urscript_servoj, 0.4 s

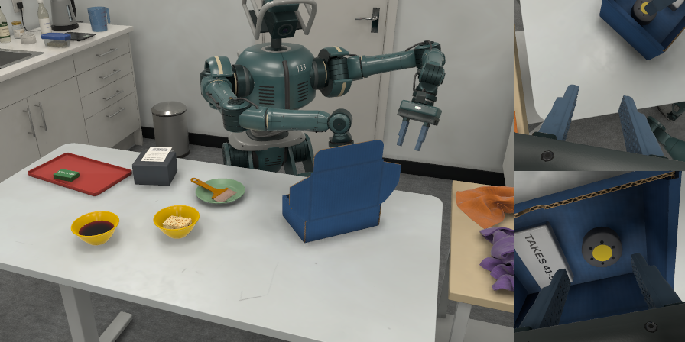R joints 89 2 -86 63 -101 87 -124, 562 36 82, 18 2 -98, -8 100 0, 66. L joints 118 61 -111 97 -66 68 -22, 513 262 183, 26 -37 -89, -82 -58 1, 45. Torso joints 320. Base. Camera 1720 -516 811, -86 22 -46, 26 97 -2
servoj([1.5580, 0.0324, -1.5058, 1.0914, -1.7600, 1.5189, -2.1673]) # right
rq_move(101) # right
servoj([2.0666, 1.0615, -1.9316, 1.6921, -1.1478, 1.1840, -0.3920]) # left
rq_move(151) # left
set_torso([0.320])
set_base([0.000, 0.000, 0.0000])

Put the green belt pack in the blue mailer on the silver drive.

servoj([1.5989, 0.2856, -1.4787, 1.4715, -1.7251, 1.6291, -1.8372]) # right
